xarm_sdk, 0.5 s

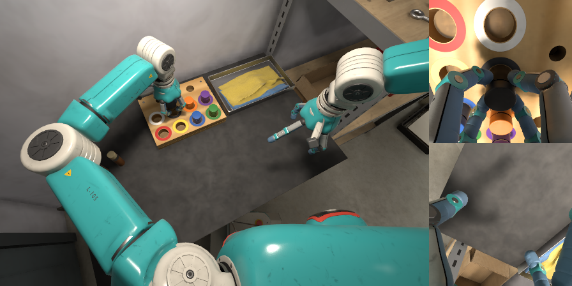R 370 1 171, 1 0 -100, 95 30 1, 92, tips 0 -53 123, 96 0 108, 0 52 123, -96 0 109. L 505 379 68, 1 -1 -100, 30 95 -1, 27, tips 0 20 123, 20 0 123, 0 -21 123, -21 0 123. Base. Camera 122 248 642, 41 -3 -91, 2 -100 4
right.set_servo_cartesian([369.8, 0.6, 171.2, 179.6, 0.0, 107.7])
right.set_gripper_position(620)
right.move_thumb(0.0, -53.0, 122.9)
right.move_index(96.4, 0.0, 108.4)
right.move_middle(0.0, 52.4, 123.4)
right.move_ring(-95.7, 0.0, 109.1)
left.set_servo_cartesian([505.1, 379.0, 67.7, -179.5, 0.5, 162.5])
left.set_gripper_position(183)
left.move_thumb(0.0, 19.9, 123.0)
left.move_index(20.1, 0.0, 123.1)
left.move_middle(0.0, -20.7, 122.9)
left.move_ring(-20.5, 0.0, 122.6)
base.move(0.0, 0.0, 0.0)

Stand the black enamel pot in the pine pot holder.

right.set_gripper_position(623)
right.move_thumb(0.0, -53.0, 123.3)
right.move_index(96.1, 0.0, 108.6)
right.move_middle(0.0, 52.7, 123.4)
right.move_ring(-96.7, 0.0, 108.5)
left.set_servo_cartesian([505.8, 379.6, 59.0, -179.5, 0.5, 162.5])
left.set_gripper_position(81)
left.move_thumb(0.0, 13.8, 120.7)
left.move_index(10.1, 1.0, 118.1)
left.move_middle(2.0, -11.5, 118.7)
left.move_ring(-13.5, 1.0, 119.6)
base.move(0.3, 0.0, 0.0)
